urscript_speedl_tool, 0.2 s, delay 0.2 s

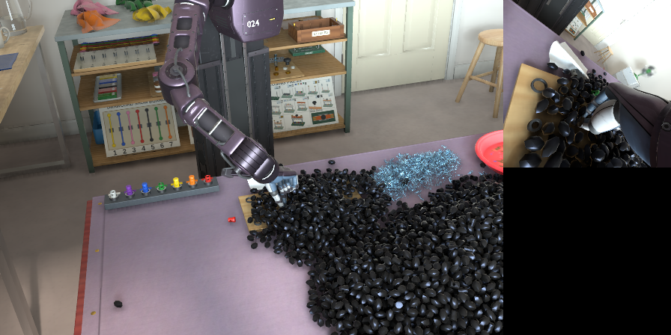R 29 712 1089, 20 98 -6, 46 -4 88, 0, tips 13 31 105, 14 46 106, 5 37 60, -8 33 53, -18 33 48. Base. Camera 733, -3 49 87, 100 7 0

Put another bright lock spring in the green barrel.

speedl(in_tool([-0.016, 0.004, -0.023, 0.00, 0.00, 0.00]), a=5)
rq_move(255)
set_thumb([0.000, 0.000, 0.000])
set_index([0.000, 0.000, 0.000])
set_middle([0.000, 0.000, 0.000])
set_ring([0.000, 0.000, 0.000])
set_little([0.000, 0.000, 0.000])
set_base([0.000, 0.000, 0.00])
